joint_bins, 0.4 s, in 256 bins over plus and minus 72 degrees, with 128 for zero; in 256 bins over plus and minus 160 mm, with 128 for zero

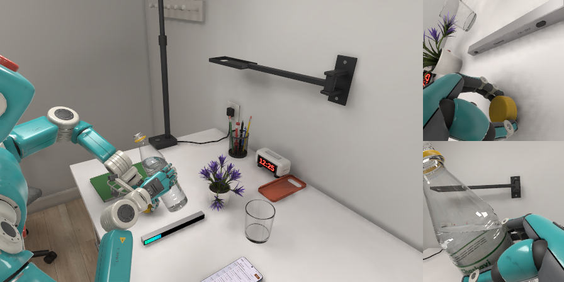R joints 34 33 -34 132 -1 -43 96, 396 -23 949, 51 81 -30, 80 -32 50, 52, tips 9 -1 83, 14 62 84, 2 59 84, -9 59 82, -19 58 72. L joints 102 43 -120 104 61 -30 40, 391 80 768, -1 0 -100, -77 64 0, 25, tips 9 -11 82, 16 -45 83, 5 -46 82, -7 -28 37, -14 -28 33. Torso joints 252. Camera 165 -572 1334, 51 73 -45, 83 -56 2

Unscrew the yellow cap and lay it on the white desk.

128 128 128 128 128 128 128 147 128 128 128 128 128 128 128 128 128 128 128 128 128 128 128 128 128 128 129 126 127 129 42 129 129 128 128 128 128 128 128 127 128 128 128 128 128 128 128
